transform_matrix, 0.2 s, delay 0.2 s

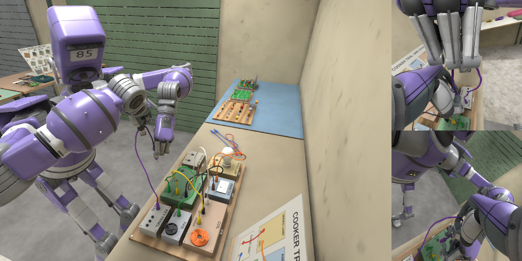R 374 -53 321, 10 17 -98, -50 86 10, 0, tips 17 40 106, 19 50 107, 6 45 63, -10 43 56. L 401 -47 237, -24 -15 -96, -53 85 0, 9, tips 18 -30 106, 18 -64 108, 7 -44 74, -10 -40 66. Base. Camera 744 -580 694, -30 81 -50, 94 35 1
right matrix: -0.858 -0.503 0.104 0.374 -0.482 0.859 0.173 -0.053 -0.176 0.098 -0.979 0.321; gripper: 0.000; thumb: 0.017 0.040 0.106; index: 0.019 0.050 0.107; middle: 0.006 0.045 0.063; ring: -0.010 0.043 0.056
left matrix: -0.814 -0.530 -0.238 0.401 -0.508 0.848 -0.152 -0.047 0.282 -0.003 -0.959 0.237; gripper: 0.009; thumb: 0.018 -0.030 0.106; index: 0.018 -0.064 0.108; middle: 0.007 -0.044 0.074; ring: -0.010 -0.040 0.066
base: 0.000 0.000 0.000

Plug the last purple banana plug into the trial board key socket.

right thumb: 0.018 0.050 0.101; index: 0.021 0.041 0.101
left gripper: 0.001; thumb: 0.018 -0.035 0.106; index: 0.019 -0.056 0.108; ring: -0.010 -0.041 0.065
